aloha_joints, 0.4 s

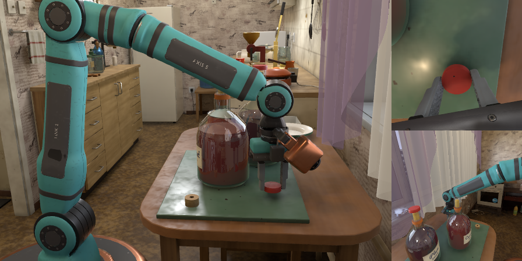R joints -9 4 113 0 63 76, 651 88 49, 0 0 -100, 92 38 0, 44. Camera 762 -828 442, -31 91 -26, 95 32 -3
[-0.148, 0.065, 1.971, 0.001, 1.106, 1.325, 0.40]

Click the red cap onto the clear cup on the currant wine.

[-0.166, -0.006, 1.856, 0.001, 1.291, 1.343, 0.31]
